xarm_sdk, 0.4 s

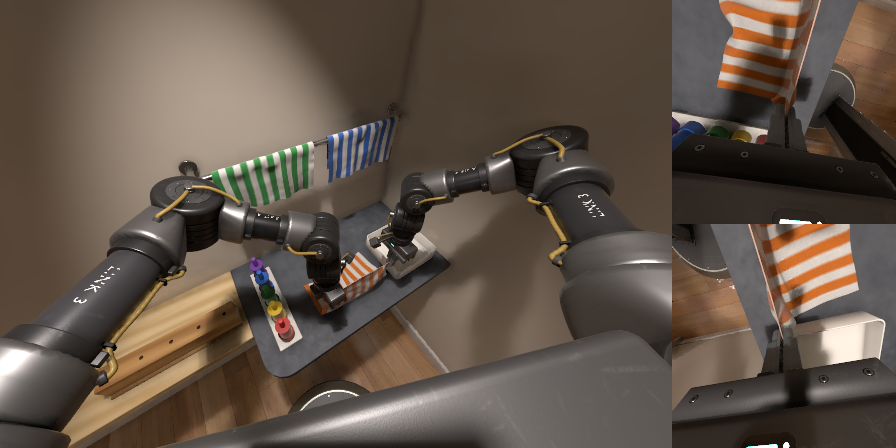R 480 -274 129, -3 4 -100, 94 35 -1, 2. L 395 -52 128, 1 -4 -100, -93 -36 0, 2. Base. Head -11 49. Camera 126 -16 773, 65 -13 -75, -20 -98 0
right.set_servo_cartesian([480.2, -274.0, 128.7, -179.5, -2.8, 110.6])
right.set_gripper_position(14)
left.set_servo_cartesian([395.4, -51.6, 127.9, 179.8, -2.5, -68.9])
left.set_gripper_position(14)
base.move(0.0, 0.0, 0.0)
head.move(-11.4, 48.8)

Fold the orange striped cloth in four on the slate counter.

right.set_servo_cartesian([505.2, -263.4, 113.8, -178.5, -2.6, 110.6])
right.set_gripper_position(1)
left.set_servo_cartesian([418.5, -42.6, 112.0, 178.3, -2.7, -69.0])
left.set_gripper_position(3)
